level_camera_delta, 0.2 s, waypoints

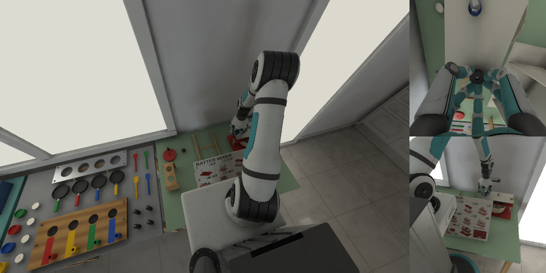R 219 818 588, 0 100 -1, -44 -1 -90, 22, tips 0 -24 147, 20 4 144, 9 14 145, -8 13 145, -15 7 142. Base. Camera 1794, 0 83 56, 100 0 0

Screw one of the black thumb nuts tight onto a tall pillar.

R502501503501551500485t500527484i472484487m498480490r508484489l521502486 B500500500
